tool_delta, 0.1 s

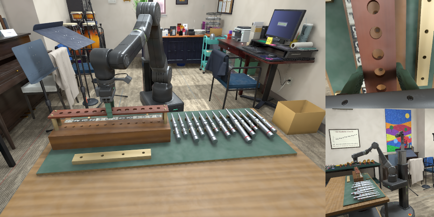R -223 392 689, 0 100 0, 10 0 -99, 58. Base. Camera 541, 0 48 88, 100 0 0

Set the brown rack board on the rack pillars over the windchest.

R499499500500500500518 B500500500
